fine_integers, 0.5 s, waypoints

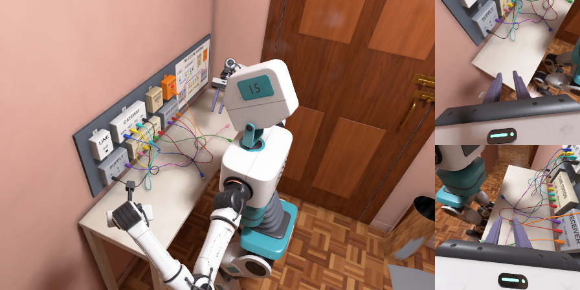R 374 -331 207, -9 75 -66, 99 11 0, 31. L 330 419 233, 38 -45 -81, -77 -64 0, 31. Base. Camera -147 877 1117, 29 -70 -66, -90 -43 6
37386,-33121,20742,-16027,-17968,-7275,3081,32994,41890,23342,25024,-11706,8118,3082,0,0,0

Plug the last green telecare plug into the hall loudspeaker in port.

35801,-34618,16141,-9873,-21368,-4269,3081,32996,41903,23355,25021,-11704,8117,3082,11,0,2
